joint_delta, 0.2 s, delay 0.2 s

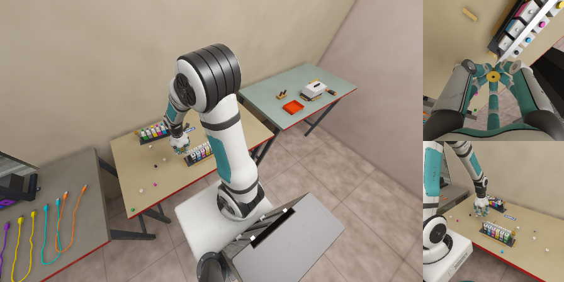R joints -8 20 126 1 34 -153, 471 59 145, 0 1 -100, -94 34 0, 18, tips 0 -18 146, 17 -6 147, 10 13 145, -10 13 147, -17 -5 146. Torso joints 785. Base. Camera 3 148 861, 49 -31 -82, -53 -85 0

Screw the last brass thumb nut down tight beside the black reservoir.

R506489526491488443485t500517490i475507484m486483486r515479484l523505486 B500500500
